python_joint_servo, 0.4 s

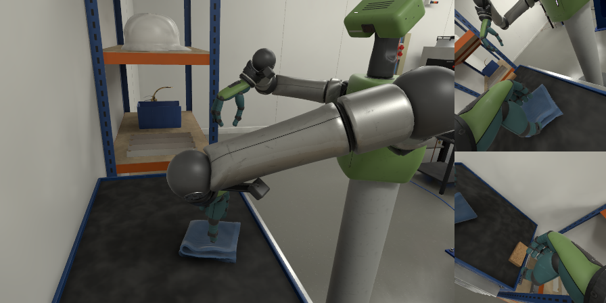R joints 91 21 -69 112 62 -93 63, 493 30 215, 5 1 -100, 93 36 5, 31, tips 15 24 124, 21 70 125, 4 69 125, -13 70 122, -28 72 109. L joints -41 117 16 81 -15 77 70, 461 420 98, 0 -17 -99, 6 98 -17, 55, tips 15 -11 125, 21 -81 126, 4 -80 126, -13 -78 121, -27 -79 110. Camera 381 948 464, 11 -93 -35, -99 -13 3
right.servo_j([1.592, 0.373, -1.212, 1.947, 1.080, -1.629, 1.095])
right.gripper.move(0.031)
right.move_thumb(0.015, 0.024, 0.124)
right.move_index(0.021, 0.070, 0.125)
right.move_middle(0.004, 0.069, 0.125)
right.move_ring(-0.013, 0.070, 0.122)
right.move_little(-0.028, 0.072, 0.109)
left.servo_j([-0.717, 2.050, 0.281, 1.416, -0.268, 1.340, 1.225])
left.gripper.move(0.055)
left.move_thumb(0.015, -0.011, 0.125)
left.move_index(0.021, -0.081, 0.126)
left.move_middle(0.004, -0.080, 0.126)
left.move_ring(-0.013, -0.078, 0.121)
left.move_little(-0.027, -0.079, 0.110)

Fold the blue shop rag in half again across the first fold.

left.servo_j([-0.772, 2.006, 0.290, 1.426, -0.229, 1.315, 1.185])
left.gripper.move(0.036)
left.move_thumb(0.015, -0.018, 0.124)
left.move_index(0.021, -0.071, 0.125)
left.move_middle(0.004, -0.071, 0.125)
left.move_ring(-0.013, -0.071, 0.121)
left.move_little(-0.027, -0.073, 0.109)
